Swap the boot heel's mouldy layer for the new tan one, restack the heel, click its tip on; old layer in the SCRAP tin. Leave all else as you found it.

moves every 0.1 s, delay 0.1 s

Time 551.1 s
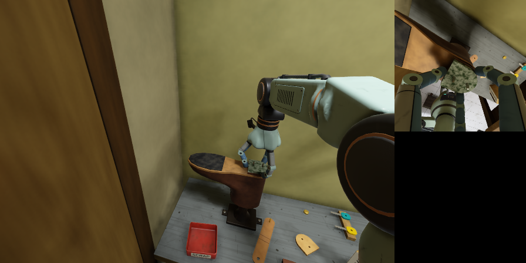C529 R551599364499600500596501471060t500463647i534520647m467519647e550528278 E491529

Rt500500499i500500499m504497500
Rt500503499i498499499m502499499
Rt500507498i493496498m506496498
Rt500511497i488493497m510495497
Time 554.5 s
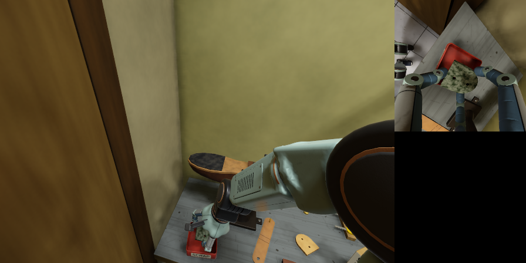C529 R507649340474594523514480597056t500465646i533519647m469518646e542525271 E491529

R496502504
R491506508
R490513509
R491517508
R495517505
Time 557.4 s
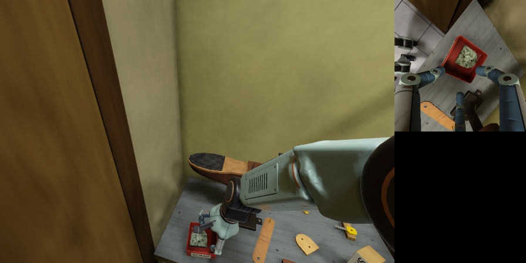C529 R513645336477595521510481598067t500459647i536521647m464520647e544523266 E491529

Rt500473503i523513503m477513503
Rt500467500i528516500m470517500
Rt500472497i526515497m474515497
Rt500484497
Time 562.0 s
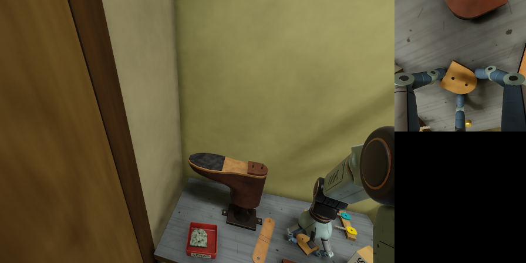C529 R598667340501600499463501593059t500462638i532519638m468518637e570539291 E491529

Rt500501503i497498500m503499500
Rt500505502i492495498m507496499
Rt500510499i486491495m511494498
Rt500512497i485491494m513493496
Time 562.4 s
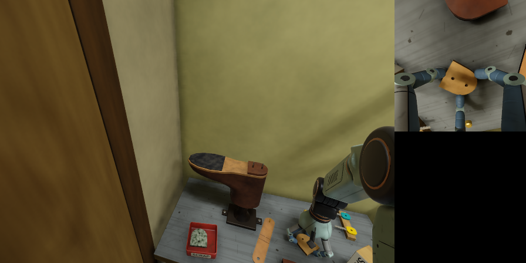C529 R598667340501600499463502593057t500462641i532518638m469517637e570539291 E491529

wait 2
R500500501
R500497501
R500493500
R500491499
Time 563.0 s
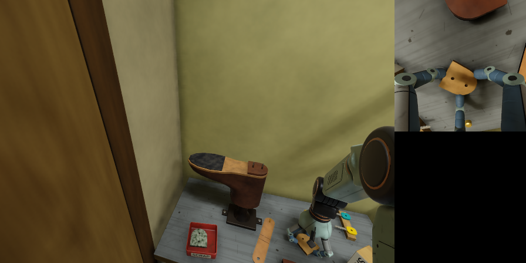C529 R598666340501600499463501593056t500463641i531518638m469517637e569538290 E491529

R500494500
hold
hold
hold
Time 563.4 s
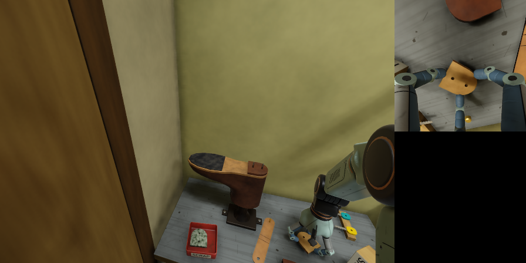C529 R598664340501600499463501593056t500463641i531518638m469517637e569538289 E491529

R499493499500501500500
R497485498501502500500
R492475496504507499500
R487466494507514498500t500512496i487492495m512494497
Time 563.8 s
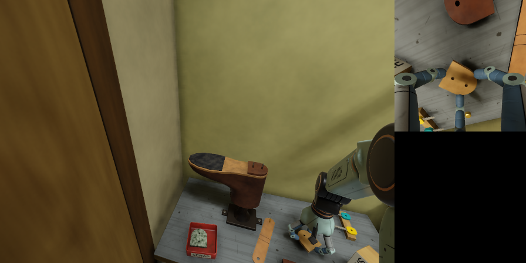C529 R595656339502600503471497596056t500463641i531518638m469517637e566534284 E491529

R482458492511523498500
R480454491514530499500
R478453492517533501500
R478456494519531503500
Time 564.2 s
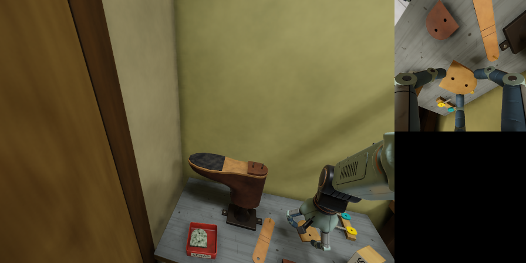C529 R588638337507598521508479597056t500463641i531518638m469517638e555521263 E491529

R479457496521530506500
R478456498521531509500
R478457500518530512500
R476457503517530515500
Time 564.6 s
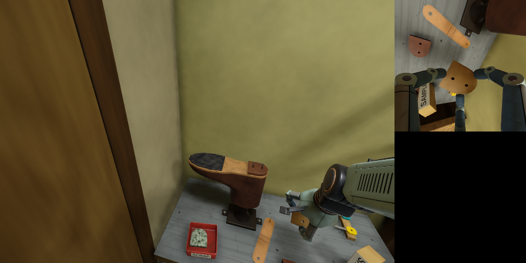C529 R579619336511589545552456573056t500463641i531518638m469517638e547516240 E491529

R475457506512530519500
R473456510507530522500
R473459517499530523500
R475464521492529522500
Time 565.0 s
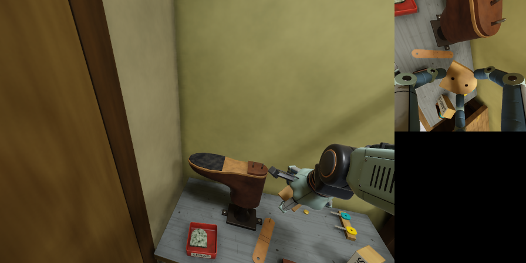C529 R566598342506587548592476532056t500463641i531518638m469517638e546516230 E491529

R477470526485529520500
R477475529481529517500
R479483534479529513500
R481490536479527509500t500513495i487492496m512493496
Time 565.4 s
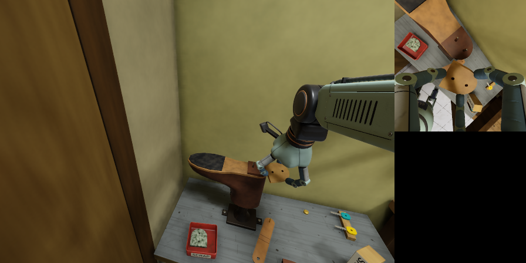C529 R557589352501597525600500497056t500463641i531518638m469517638e549518251 E491529

R484498535481522506500
R487505531485515503500
R492510521491508501500
R497512510496503500500
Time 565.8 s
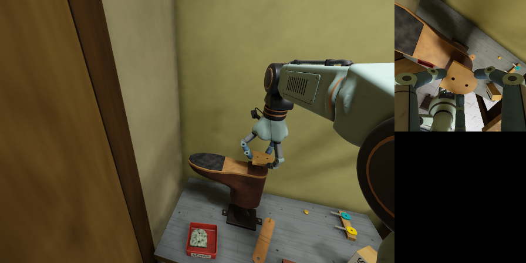C529 R551590364499600502596502473056t500464640i531519639m469518638e550527275 E491529

R500507503
hold
R500501500
hold
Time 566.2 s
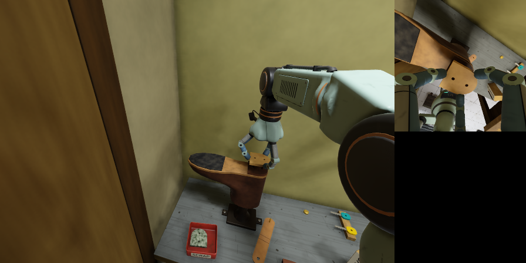C529 R551592365499600501596501472056t500464640i531519639m469518638e550528278 E491529

hold
R499501500
R499502500
R499503500499500499500
R500505500
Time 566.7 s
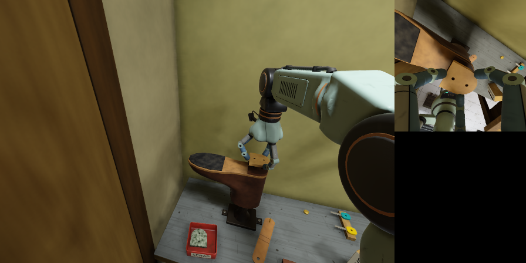C529 R551593365499600501596501472056t500464640i531519639m469518638e550528278 E491529

R500506500500500500500
R500505500
R500504500
R500505500
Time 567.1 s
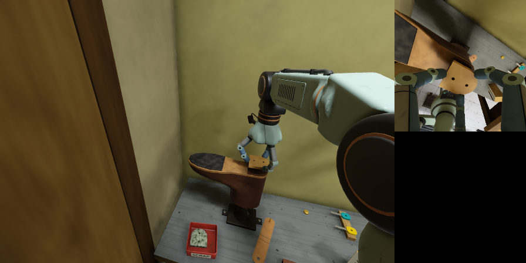C529 R551595365499600501596501472056t500464640i531519639m469518638e550528278 E491529

R500506500
R500505500
R500505500
R500505500
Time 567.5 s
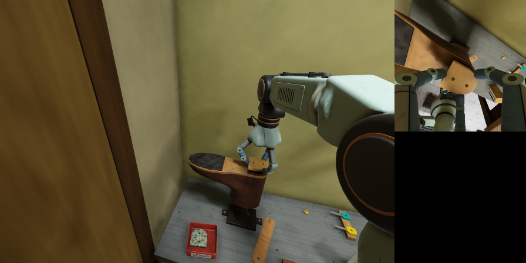C529 R551597365499600500596501472056t500464640i531519639m469518638e550528278 E491529

R500505500
R500505500
hold
hold
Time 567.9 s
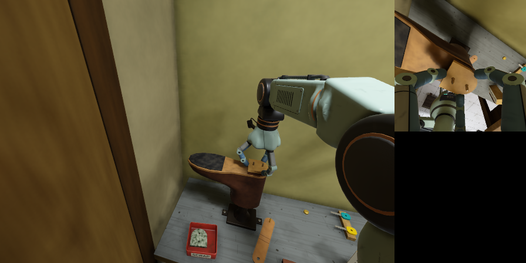C529 R551600365499600500596501472056t500464640i531519639m469518638e550528278 E491529

hold
R500501500t500509497i490493497m509495497
Rt500503499i497498499m503498499
R500502500t500499501i501500501m499500501
Rt500498503i503501504m497501504
Rt500498504i503502505m497502505
R500500500
R500493500t500499502
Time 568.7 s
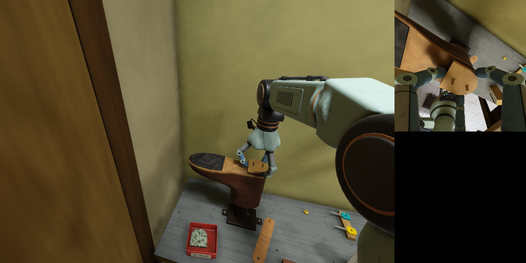C529 R551600365499600500596501472063t500461644i535521643m466520642e550528278 E491529

R500485500t500499501i500500501m499500501
R500478499t500498500m499500501
R500475496502500500500t500499499i500499500m499500500
R503482485507500500500t500501500i495497499m505498499
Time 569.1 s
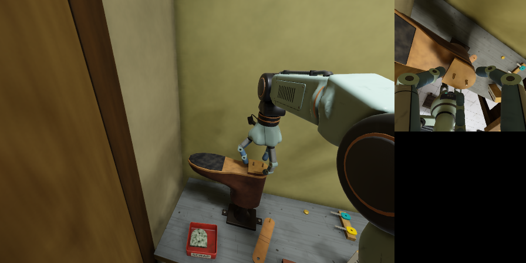C529 R551593364499600501596501472066t500459645i535521644m464520644e550527276 E491529

R506493473513500500500t500500499i500499499m500500499
R509506462521500500500t500503500i495497499m505497499
R512518457527501499500t500508498i491495498m509495498
R513529458527501498500t500499499i502501500m498501500
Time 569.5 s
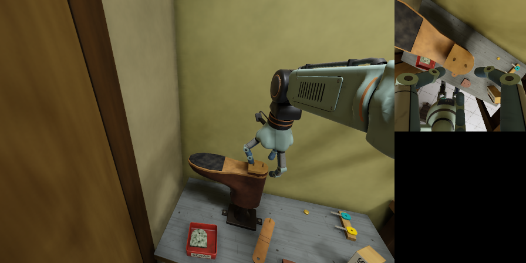C529 R554593351500595530596509473057t500462644i531518643m469518643e549517247 E491529

R514537463523501498500
R515544470514501497500
R517548474i503502500m497502500
R516549478495501498500
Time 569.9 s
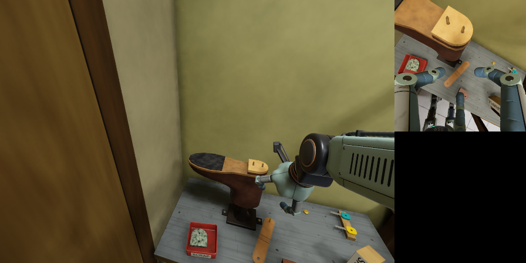C529 R560608339503586551596512474064t500460643i534520643m465520643e547516230 E491529

R516549481487501499500
R516548482481501501500
R516548483478501502500
R516549481477500502500
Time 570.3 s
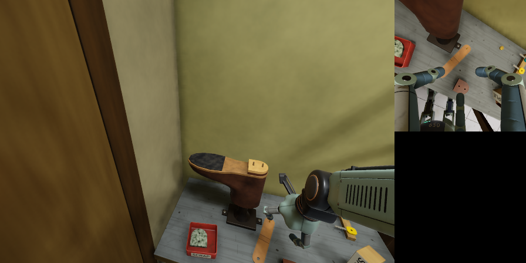C529 R567629330503594533596507471065t500459643i535520643m465520643e549517246 E491529

R516548480479500503500
R514543479484501503500
R512539479488501502500
R509530484493500501500
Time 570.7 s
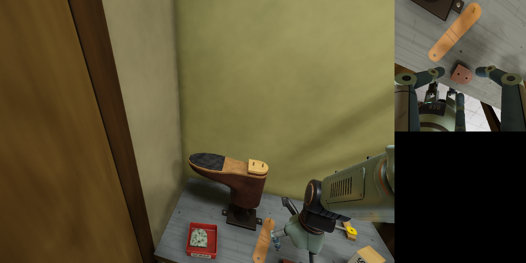C529 R574651319499600504595502469065t500459643i535520643m465520643e554522265 E491529

R506520490497500500500
R503509495
hold
hold
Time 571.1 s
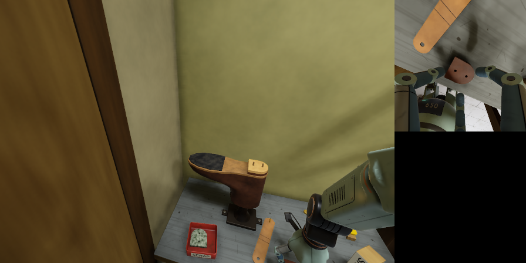C529 R576657316499600501595502469065t500459643i535520643m465520643e556524269 E491529

hold
hold
R499505501
R499510501
R500514501
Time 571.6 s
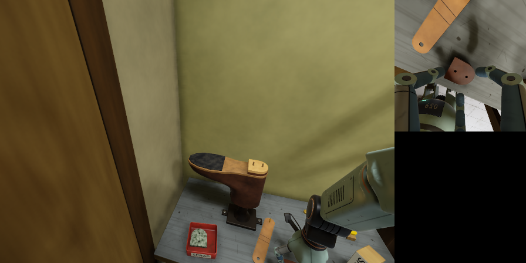C529 R575659317499600501595501469065t500459643i535520643m465520643e557525271 E491529

R500515500501501500500
R500514500
R500510500
R500505500
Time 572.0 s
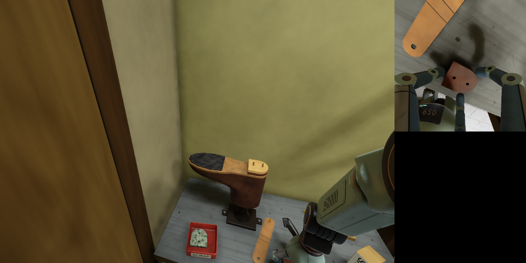C529 R575665317499600502595502468065t500459643i535520643m465520643e558527275 E491529

hold
R500500500
Rt500504495i496498494m504498494
Rt500505494
Rt500505493i496498494m504498494
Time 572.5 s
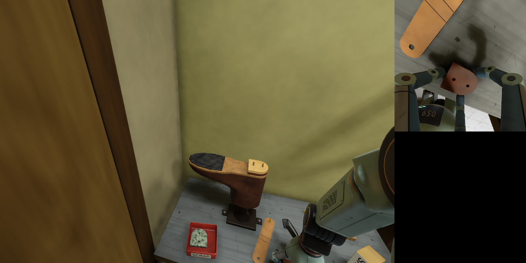C529 R575665317499600502595502468058t500462639i532519639m468519639e558527276 E491529

Rt500503497i500499500m500499500
Rt500503502i495497500m505497500
Rt500506503i490494498m510494498
Rt500509501i485491495m515492495
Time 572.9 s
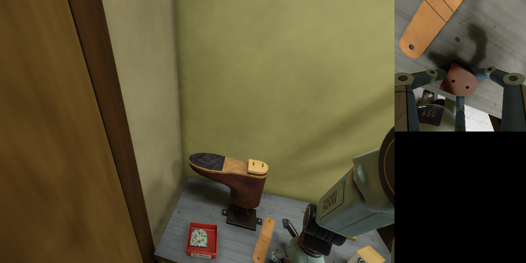C529 R575665317499600502595502468056t500464640i531518638m469517638e558527276 E491529

Rt500510498i487492495
Ri487493495m513493495
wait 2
R500494500
R499486501
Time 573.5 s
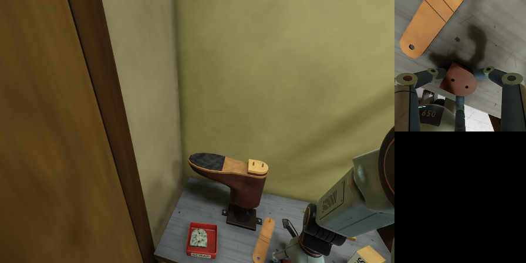C529 R575665317499600502595502468055t500464641i531517638m470517638e558527275 E491529

R498476503
R496468505502500500500
R492459510506499499500
R489454514510499498500
